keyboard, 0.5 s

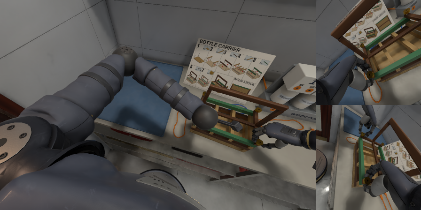R 429 508 164, 0 100 0, -61 1 79, 19, tips 14 29 124, 24 62 125, 7 62 125, -10 40 63, -21 39 57. L 186 507 269, 0 100 1, -34 1 -94, 18, tips 15 -31 124, 23 -65 125, 6 -63 125, -10 -40 63, -21 -39 57. Base. Head 25 55. Camera 643, 0 82 57, 100 0 0

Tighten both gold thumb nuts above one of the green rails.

R> f1 s1 e38 x15 thumb 1 2 0 index 0 -1 0 middle -1 -1 0 ring 0 0 -5 little 0 1 -4 L> d1 e39 x15 ring 0 0 -5 little 0 0 -3
